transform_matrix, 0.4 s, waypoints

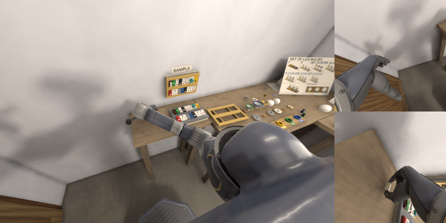R 561 -261 28, -13 -42 -90, 96 -26 -1, 12, tips 15 29 124, 16 68 125, 7 45 64, -10 42 57, -22 42 52. L 389 322 314, 0 0 -100, -100 0 0, 96, tips 15 12 123, 21 -106 124, 4 -106 125, -13 -107 122, -28 -104 102. Base. Head -35 45. Camera 100 -45 587, 58 -40 -70, -57 -82 0
right matrix: 0.231 0.964 -0.128 0.561 0.867 -0.264 -0.423 -0.261 -0.442 -0.013 -0.897 0.028; gripper: 0.012; thumb: 0.015 0.029 0.124; index: 0.016 0.068 0.125; middle: 0.007 0.045 0.064; ring: -0.010 0.042 0.057; little: -0.022 0.042 0.052
left matrix: 0.000 -1.000 -0.003 0.389 -1.000 0.000 -0.002 0.322 0.002 0.003 -1.000 0.314; gripper: 0.096; thumb: 0.015 0.012 0.123; index: 0.021 -0.106 0.124; middle: 0.004 -0.106 0.125; ring: -0.013 -0.107 0.122; little: -0.028 -0.104 0.102
base: 0.000 0.000 0.000
head: -0.604 0.778

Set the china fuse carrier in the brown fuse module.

right matrix: 0.258 0.963 -0.080 0.559 0.943 -0.269 -0.195 -0.265 -0.209 -0.025 -0.978 0.028; gripper: 0.000; thumb: 0.015 0.036 0.122; index: 0.016 0.061 0.124; ring: -0.010 0.041 0.058
left matrix: 0.000 -1.000 -0.003 0.390 -1.000 0.000 -0.001 0.322 0.001 0.003 -1.000 0.314
